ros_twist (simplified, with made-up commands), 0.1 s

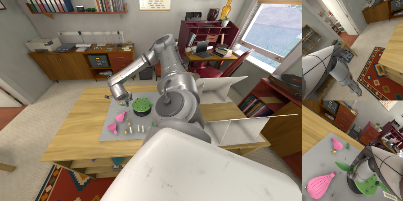R 481 -473 125, -1 2 -100, 35 -94 -2, 3, tips 16 36 134, 18 63 136, 7 48 67, -11 46 60. L 587 192 483, 0 0 -100, -100 0 0, 104, tips 9 10 133, 25 -112 135, 6 -113 135, -11 -113 131. Base. Head -65 45. Camera 91 -75 697, 30 -64 -71, -90 -43 0

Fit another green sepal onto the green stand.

right_twist: {linear: {x: -0.051, y: -0.065, z: 0.029}, angular: {x: -0.08, y: -0.08, z: 0.78}}
right_gripper: {position: 0.000}
right_thumb: {thumb_x: 0.000, thumb_y: 0.000, thumb_z: 0.000}
right_index: {index_x: 0.000, index_y: 0.000, index_z: 0.000}
right_middle: {middle_x: 0.000, middle_y: 0.000, middle_z: 0.000}
right_ring: {ring_x: 0.000, ring_y: 0.000, ring_z: 0.000}
left_twist: {linear: {x: 0.000, y: 0.000, z: 0.000}, angular: {x: 0.00, y: 0.00, z: 0.00}}
left_gripper: {position: 0.104}
left_thumb: {thumb_x: 0.000, thumb_y: 0.000, thumb_z: 0.000}
left_index: {index_x: 0.000, index_y: 0.000, index_z: 0.000}
left_middle: {middle_x: 0.000, middle_y: 0.000, middle_z: 0.000}
left_ring: {ring_x: 0.000, ring_y: 0.000, ring_z: 0.000}
cmd_vel: {linear: {x: 0.000, y: 0.000}, angular: {z: 0.00}}
head: {pan: 0.00, tilt: 0.00}
